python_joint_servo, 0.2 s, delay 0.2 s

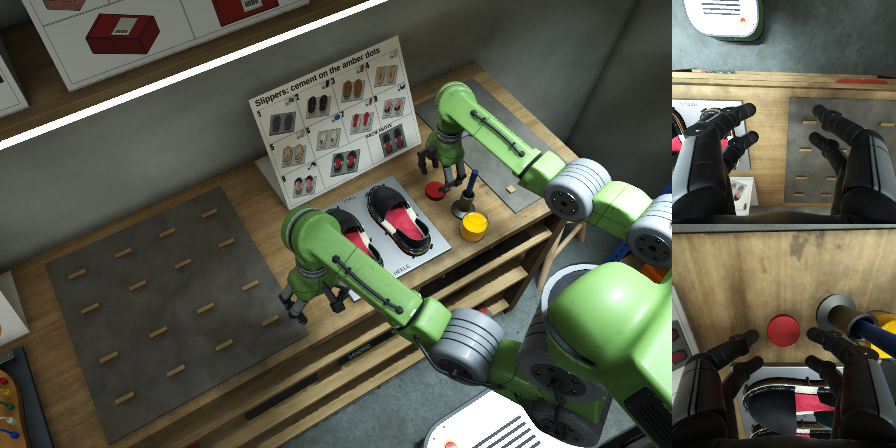R joints -13 31 34 35 44 -125 -125, 626 -66 70, -1 0 -100, -100 -4 1, 52, tips 18 -35 146, 18 34 147, -18 33 146, -18 -34 146. L joints 29 -20 97 40 109 161 -10, 437 391 183, 0 0 -100, 0 100 0, 62, tips 19 39 147, 18 -39 147, -18 -39 146, -18 39 147. Torso joints 742. Base. Camera 8 597 1192, 47 -28 -84, -51 -86 0
right.servo_j([-0.235, 0.546, 0.585, 0.615, 0.773, -2.187, -2.174])
right.gripper.move(0.052)
right.move_thumb(0.018, -0.035, 0.146)
right.move_index(0.018, 0.034, 0.147)
right.move_middle(-0.018, 0.033, 0.146)
right.move_ring(-0.018, -0.034, 0.146)
left.servo_j([0.500, -0.344, 1.688, 0.704, 1.897, 2.805, -0.168])
left.gripper.move(0.062)
left.move_thumb(0.019, 0.039, 0.147)
left.move_index(0.018, -0.039, 0.147)
left.move_middle(-0.018, -0.039, 0.146)
left.move_ring(-0.018, 0.039, 0.147)
torso.move(0.742)
base.move(0.000, 0.000, 0.000)

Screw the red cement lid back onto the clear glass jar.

right.servo_j([-0.233, 0.542, 0.558, 0.628, 0.744, -2.142, -2.202])
right.gripper.move(0.058)
right.move_thumb(0.018, -0.036, 0.146)
right.move_index(0.018, 0.037, 0.146)
right.move_middle(-0.018, 0.037, 0.146)
right.move_ring(-0.018, -0.037, 0.146)
left.servo_j([0.500, -0.342, 1.688, 0.703, 1.897, 2.805, -0.168])
left.gripper.move(0.063)
left.move_ring(-0.018, 0.040, 0.146)
